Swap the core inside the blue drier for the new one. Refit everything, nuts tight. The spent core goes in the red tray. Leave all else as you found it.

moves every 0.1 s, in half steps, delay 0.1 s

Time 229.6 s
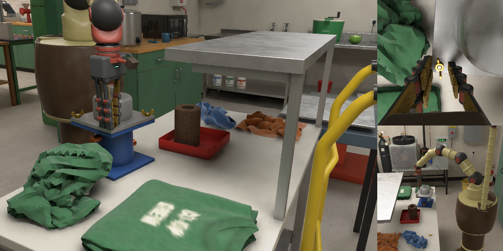C520 R449577475500600501548499588029e417446556

R506392529500460500500
R515392556500444500500
R525410585500438500500
R533444611503436501500
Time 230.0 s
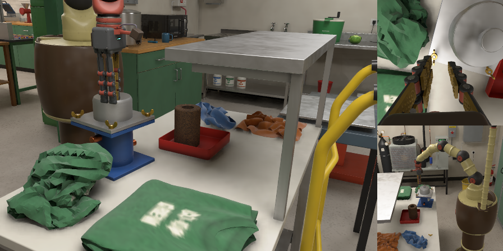C520 R450557480500600499525501597029e415432564

R537472622503436501500
R538496628503436501500
R538510628503436501500
R537520629503434501500
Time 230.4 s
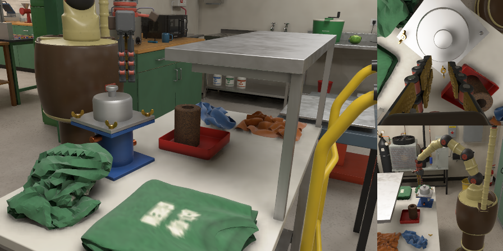C520 R458550504500600499480501598029e417418580

R537528629502434499500
R537534627502436499500
R536538625503436501500
R536542625503436501500
